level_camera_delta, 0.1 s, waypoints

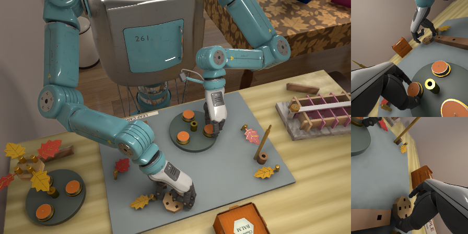R -6 680 255, -8 97 -25, 95 0 -32, 44, tips 15 7 124, 15 88 126, 6 44 74. L 110 669 481, -3 100 -3, -30 2 95, 22, tips 15 -19 124, 15 -70 125, 7 -43 63. Base. Camera 715, 0 78 62, 100 1 0

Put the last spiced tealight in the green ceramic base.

R500506500500500500494t500504500i500496500m500500500 L500498500500500500504t500503500i500498500m500500500 B500500499
